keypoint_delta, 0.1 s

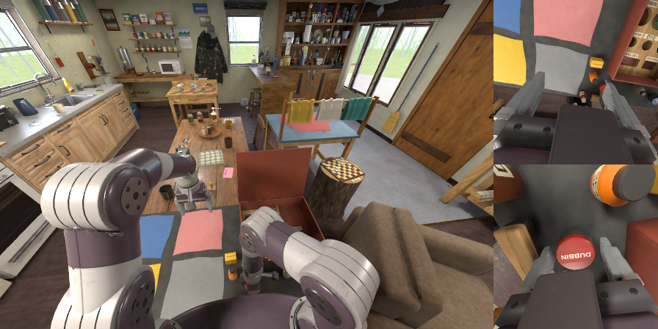R 22 858 221, 1 100 0, -12 0 99, 74. L -193 542 384, 0 100 0, 99 0 13, 94. Base. Camera 898, 0 63 77, 100 0 0

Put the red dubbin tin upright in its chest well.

R500506499500500501500499501 L501500499 B500500500
